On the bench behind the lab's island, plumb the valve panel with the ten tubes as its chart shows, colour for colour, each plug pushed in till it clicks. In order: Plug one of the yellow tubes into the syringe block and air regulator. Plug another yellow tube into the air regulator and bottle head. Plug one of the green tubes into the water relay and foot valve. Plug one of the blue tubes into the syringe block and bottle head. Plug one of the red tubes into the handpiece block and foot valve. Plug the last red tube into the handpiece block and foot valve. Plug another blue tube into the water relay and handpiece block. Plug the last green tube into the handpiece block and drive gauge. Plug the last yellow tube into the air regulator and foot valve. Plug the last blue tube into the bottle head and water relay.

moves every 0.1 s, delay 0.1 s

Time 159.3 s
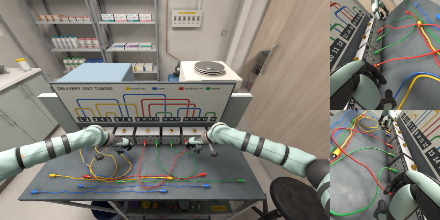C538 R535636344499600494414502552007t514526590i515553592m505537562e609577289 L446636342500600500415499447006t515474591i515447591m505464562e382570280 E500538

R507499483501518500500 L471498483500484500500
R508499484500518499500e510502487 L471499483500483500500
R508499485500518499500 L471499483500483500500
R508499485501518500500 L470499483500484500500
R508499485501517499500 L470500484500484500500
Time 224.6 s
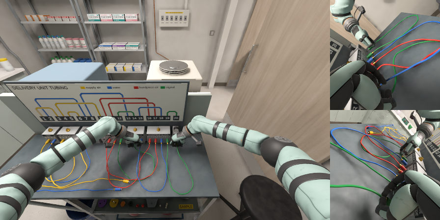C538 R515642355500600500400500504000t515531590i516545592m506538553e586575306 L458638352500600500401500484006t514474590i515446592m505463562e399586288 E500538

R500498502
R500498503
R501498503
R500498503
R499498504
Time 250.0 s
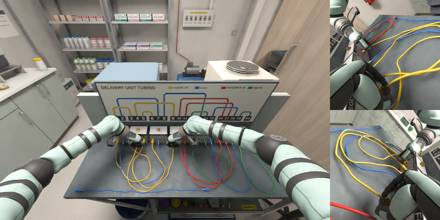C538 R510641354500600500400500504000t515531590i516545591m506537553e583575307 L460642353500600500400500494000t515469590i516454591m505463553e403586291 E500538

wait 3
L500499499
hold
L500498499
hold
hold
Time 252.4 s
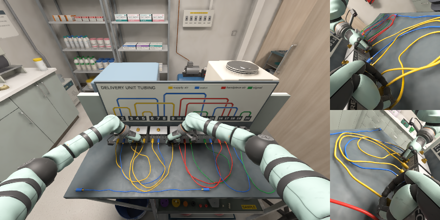C538 R510643356500599490400500501000t515531590i516545591m506537553e575577309 L460642356500600500400500493000t515469590i516454591m505463553e405586293 E500538

R501495504500501496500 L501499503500500501500
R502493505500500492500 L502499505500500503500
R502496507500500489500 L501499508500500505500
R501499510500500488500 L500500510500499505500
R501499512500500492500 L500500512
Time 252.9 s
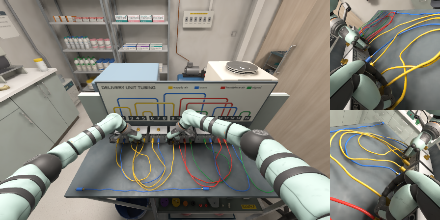C538 R510642360513599490401513502000t517530590i516545592m506537553e571574312 L460643359495600500400495494000t516469590i516455591m505463553e408585297 E500538

R502499513 L499499514500500501500
R502500513 L499499513
hold
hold
hold
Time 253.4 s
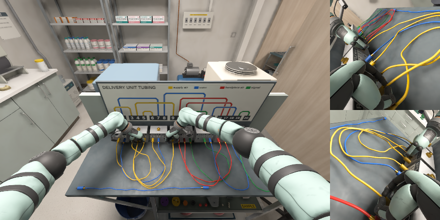C538 R510642363517598490402518501000t517530590i516545592m506537553e565572315 L460643362493600501400493494000t517469590i516455591m505463553e410585300 E500538

R502500504 L499500505
R502500500 L499500501
R501500500 L500500501
L500500501
hold
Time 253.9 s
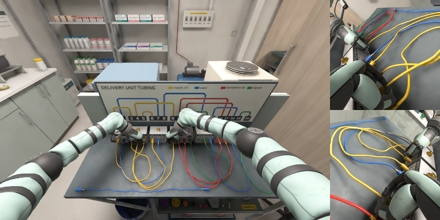C538 R510642360518598490402518501000t516531590i516545592m506537553e568572313 L460643360493600501400493493000t517469590i516455591m505463553e408585297 E500538

hold
R501498499t499504498i501495497m500500501 L499500499t499496498i501504498m500499500
R501498497t499501500i500500499m500500504 L499500497t499499499i500500499m500500502
R501499497t499497501i499506500m500500505 Lt499504500i499495500m500500505
R501497497t499495501i499507500m500499508 L500498497t499505501i499493500m500502507
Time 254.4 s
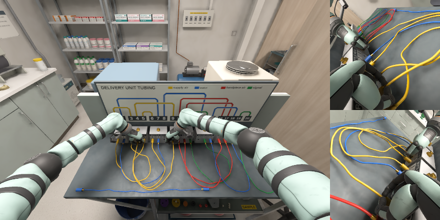C538 R510642359517598490402518502000t515531590i516546592m506537555e568572312 L460643359493600500400493493000t516469590i516454591m505463554e408585296 E500538

R501490495500501500500t499495501i499507500e507492502 L499491495500499500500t499506501i499493501m500500503
R503483493500503500500e514487502 L497484493500498500500i499493501m500501503
R508486487501508500500t500499500i500501500e525488498 L490485487500493499500t500502500i500498500m500500502
R512491481502513501500e533489495 L482490481500487499500m500500504
R514494478502516501500 L478494477500484499500i500501500
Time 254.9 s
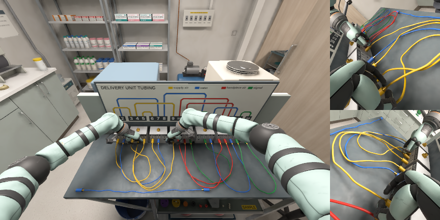C538 R513638355517598490402518511006t515526591i515553592m506536562e577567312 L456638354494600500401494485007t515475590i515446592m505464560e401583292 E500538

R515496478502517501500 L477495477501483499500t500499500i500501500
R515497479502517501500 L477496478501483500500
R515498479502517501500 L477498479500483499500
R515498479502517501500 L477498479500483499500
R515499478502517501500 L477498478500483500500
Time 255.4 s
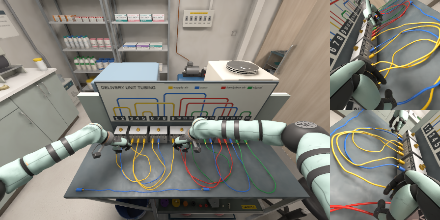C538 R521636344512599490411515543006t515526590i515553592m506536562e594560307 L443636342495600500412495454006t515474590i515447592m505464562e385581276 E500538

R516499478502517501500 L477498478500484499500
R515498478502517501500 L477499478500484499500
R515499479502517500500 L477499478500483500500
R515499479502517500500 L477499478501483500500
R515499479502517501500 L477499478501483499500
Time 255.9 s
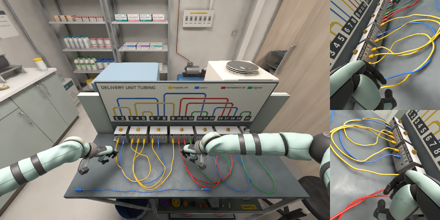C538 R529636332507599491429511570006t515526590i515553592m506536562e607561299 L430636331496600499431497427006t515474590i515447592m505464562e374575260 E500538

R515499479502517501500 L477499478500484499500e490492470
R515500479502517500500 L477499479500484500500
R515500479503517500500 L477500479500483500500
R515500479503517501500 L477500478501483500500
R515502478502517501500 L477501478501483500500
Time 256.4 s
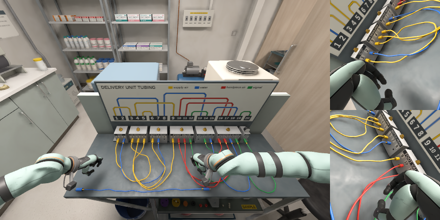C538 R537636321503600495455506589006t515526590i515553592m506536562e616567289 L417636319498600499458498409006t515474590i515447592m505464562e368569243 E500538

R515502478502517501500 L477502478500483500500
R514503479502517500500e506511484 L477503478500483499500
R514504479502517500500e504511485 L477503479501484500500
R513503480502516500500 L479503480501485500500
R511502485502512500500 L484503484500488500500
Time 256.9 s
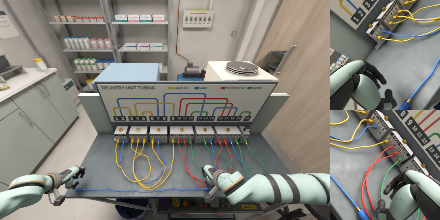C538 R545639310500600498487502599006t515526590i515553592m506536562e620574279 L404639307500600500489500401006t515474590i515447592m505464562e368566226 E500538

R507501490502508500500 L490501490500492500500
R504500495 L495500495500496501500
R501499499500501500500
L501499500500500500500
hold
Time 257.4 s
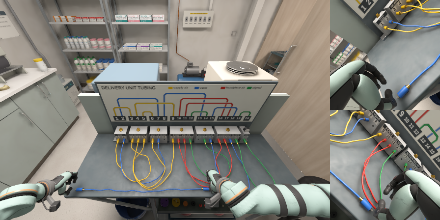C538 R548639307500600500497500600006t515526590i515553592m506536562e621577274 L400639303500600500499500400006t515474590i515447592m505464562e369567219 E500538

hold
R501499499
L502501500
L506506500
L510511500500499500500
L512516500
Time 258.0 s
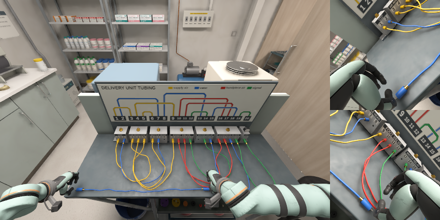C538 R548639307500600500497500600006t515526590i515553592m506536562e621577274 L402641304500600500499500400006t515474590i515447592m505464562e370569219 E500538

L512519500
L509519499
L505515499
L501512499
L500507499
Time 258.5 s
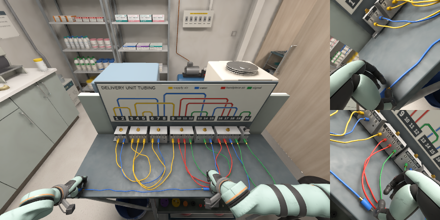C538 R548639307500600500497500600006t515526590i515553592m506536562e621577274 L406651304500600500500500400006t515474590i515447592m505464562e375581219 E500538

hold
L501499500
hold
hold
Lt500497500i501505500
hold
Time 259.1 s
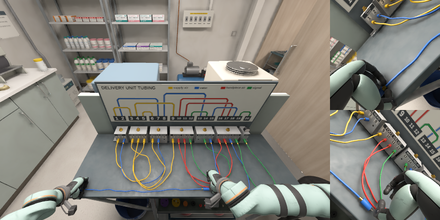C538 R548639307500600500497500600006t515526590i515553592m506536562e621577274 L407654304500600500500500400006t515474590i515447592m505464562e375583219 E500538

Li501505500
Lt500497500i500505500
Li500505500
Lt499497500i500505500
Lt500500499i500501499
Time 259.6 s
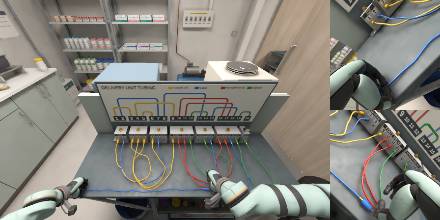C538 R548639307500600500497500600006t515526590i515553592m506536562e621577274 L407654304500600500500500400000t515470591i516454592m505464563e375583219 E500538

Lt500497498i501504498m500500499
Lt501494497i502506496m500500497
Li501506497
Lm500500497
Lm500500497
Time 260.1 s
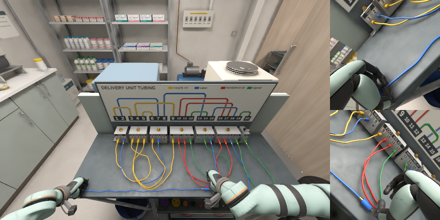C538 R548639307500600500497500600006t515526590i515553592m506536562e621577274 L407654304500600500500500400000t515469590i516455592m505464560e376583219 E500538

hold
Lm500500497
R499497500 L500495500
R495495499 L499489500
R489493499 L497482500m500500498
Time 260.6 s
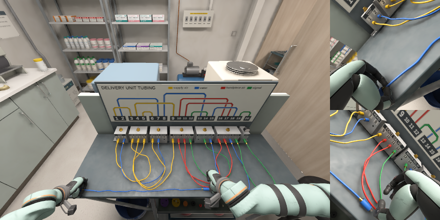C538 R547639307500600500497500600006t515526590i515553592m506536562e621577274 L406652304500600500500500400000t515469590i516455592m505464556e375582219 E500538

R483492499 L492477502500501500500
R480495498500501500500 L487474504500503500500
R478501498e481519511 L482474506500504500500m500499498
R481505499 L482478506500504500500
R488505500 L486484504500503500500
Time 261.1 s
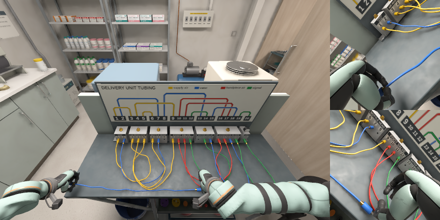C538 R537638306500600500498500600006t515526590i515553592m506536562e614585279 L400640306500600500496500400000t515469590i516455592m505463554e369568222 E500538

R494503499 L492489503500502500500
R499501498
hold
L501498499
hold
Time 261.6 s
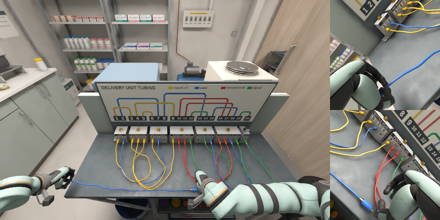C538 R535639306500600500498500600006t515526590i515553592m506536562e610589280 L397637307500600500493500400000t515469590i516455592m505463553e367560224 E500538

R498503500
R493511499
R489518497
R489523497500499500500
R492523498e491509501
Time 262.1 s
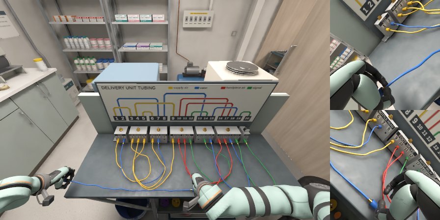C538 R531646305500600500498500600006t515526590i515553592m506536562e607592279 L397637307500600500493500400000t515469590i516455592m505463553e367560224 E500538

R497519499e495505501
R500512499e498502500
hold
hold
hold
Rt500505500i500495500
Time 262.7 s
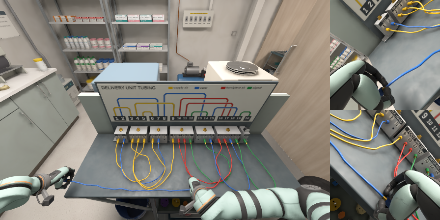C538 R530653305500600500497500600006t515526590i515553592m506536562e604595279 L397637307500600500493500400000t515469590i516455592m505463553e367560224 E500538

hold
Rt500505500i501495500
Ri501495500
Rt500502500i501495500
Rt500498500i500499500
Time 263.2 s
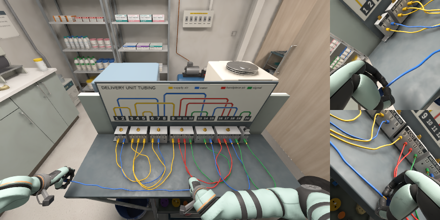C538 R530653305500600500497500600000t515531591i516547592m506536562e604595279 L397637307500600500493500400000t515469590i516455592m505463553e367560224 E500538

Rt500502498i500497498
Rt501505497i501494497m500500498
Rt501506497i501494497m500500497
hold
Rm500500497
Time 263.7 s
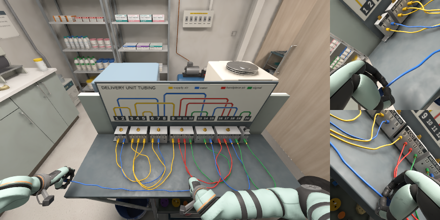C538 R530653305500600500497500600000t515531590i516545592m506536560e604595279 L397637307500600500493500400000t515469590i516455592m505463553e367560224 E500538

Rm500500497
Le502508494
Rm500500497 Le505517489
Le507522486
Le509525486
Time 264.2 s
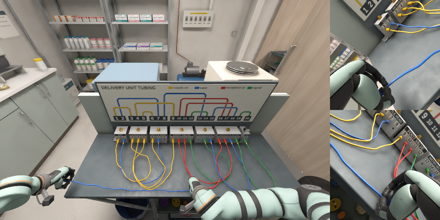C538 R530653305500600500497500600000t515531590i516545592m506536556e604595279 L397637307500600500493500400000t515469590i516455592m505463553e368563222 E500538

R499492499m500501498 L501498499500501498500
R497483498500500501500 L502497499500501495500e500498498
R498478497500498505500 L502497499499502491500
R500476497499496510500 L502496498498503486500
R502478498498495514500 L503495498498503484500
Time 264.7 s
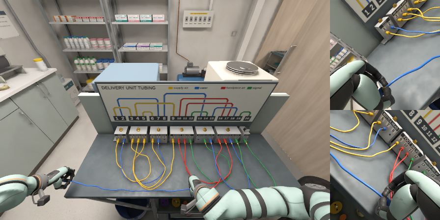C538 R528646304495600500495500600000t515531590i516545592m506537553e606594280 L398636307511599499490500400000t515469590i516455592m505463553e369567219 E500538

R503480498498494516500 L503494498498503484500e495481510
R504482498499494517500 L503493498498504485500e499496502
R504482498499494517500 L506491497498507486500e502510497
R507482498498491514500 L511487494499511490500e502509495
R511481499498487509500 L515483492500515495500
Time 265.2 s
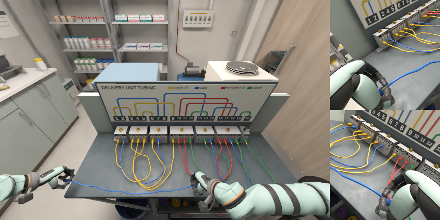C538 R529636303466594494483500599000t515531590i516545592m506537553e619579276 L400633305538592492480500402000t515469590i516455592m505463553e367560222 E500538

R514481500499484505500 L518481494500517499500
R515482500499483502500 L519480499500516501500
R517481510500486500500e507455504 L518481516501509503500
R519480523501490498500 L517484534502501505500
R517484536502497495500 L514493544503497508500
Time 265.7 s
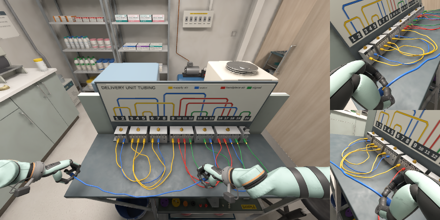C538 R537625307465592483457500590000t515531590i516545592m506537553e627556276 L409623309533593485458500409000t515469590i516455592m505463553e366558227 E500538

R514491544503503492500 L511502546504495510500
R510501547504505489500 L508509546505495512500e507526536
R507509546505505488500 L508513546506495513500
R505513546505505487500 L510514545506495513500
R505515545506505487500e477510529 L512514543506497512500
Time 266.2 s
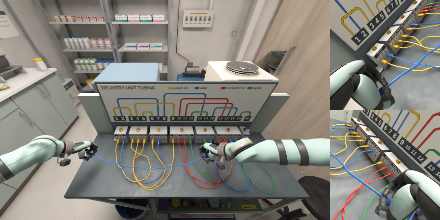C538 R543626331481598491461501592000t515531590i516545592m506537553e622548285 L414628334514599494465499406000t515469590i516455592m505463553e368567248 E500538

R505515543506501488500 L522512536506502510500
R505514538506495489500 L534509525505509508500
R504510524504489492500 L540505514503514504500
R503505509502485497500 L542502504501516501500
R502502501501483499500 L542501499501516500500
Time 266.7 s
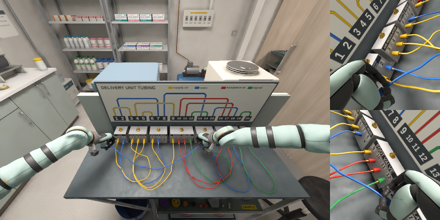C538 R546633350500600499453501588000t515531590i516545592m506537553e611550297 L429633349500600500452500412000t515469590i516455592m505463553e379581265 E500538

R501501498501482500500 L541500499501517500500
R500501499500482500500 L541501500500517500500
R500502500500483500500 L540501500500517500500
R500502500500483500500 L540501501500517499500
R501501499500482500500e454461528 L540501501500517499500
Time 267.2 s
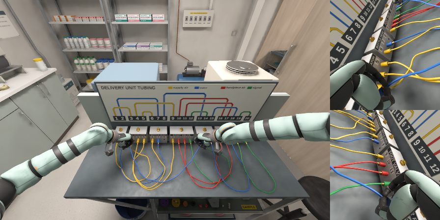C538 R546635351500600499426500567000t515531590i516545592m506537553e606542301 L452635350500600501426500432000t515469590i516455592m505463553e387585277 E500538

R503499501501483500500 L540500500500517500500
R503499500500483500500 L540500499500517500500
R501501498499482500500e471493512 L540500499500517500500
R501501498499482499500e483502508 L541500500500517500500
R502501499500483499500 L542501500500517500500
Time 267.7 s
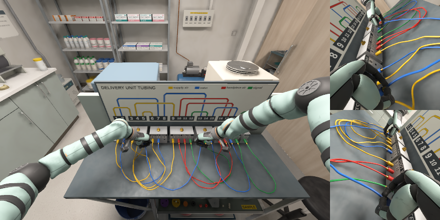C538 R547636352500600500408500539000t515531590i516545592m506537553e587529311 L475636351500600500408500461000t515469590i516455592m505463553e401587289 E500538

R502502499500483500500e493508505 L541501500500516499500
R501503499499483500500 L539502500500516499500
R501502500499484500500e495513503 L537503501501515500500
R500505504500488500500 L526506504501511500500
R500513506501494500500e499524503 L512511505500506500500
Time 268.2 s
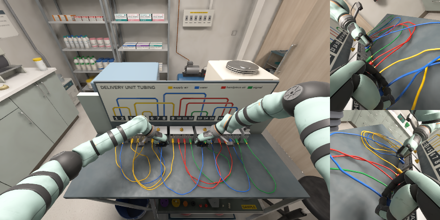C538 R548638352500600499400500508000t515531590i516545592m506537553e583534313 L496638352500600500400500490000t515469590i516455592m505463553e421589299 E500538

R499511504501498500500e502520501 L504509504
hold
L499498499
hold
hold
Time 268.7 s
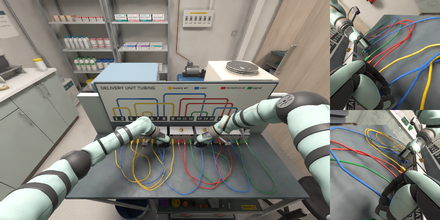C538 R548642354500600500400500504000t515531590i516545592m506537553e583540314 L498642354500600500400500493000t515469590i516455592m505463553e427589300 E500538

hold
hold
R499499500
hold
R499498499
hold
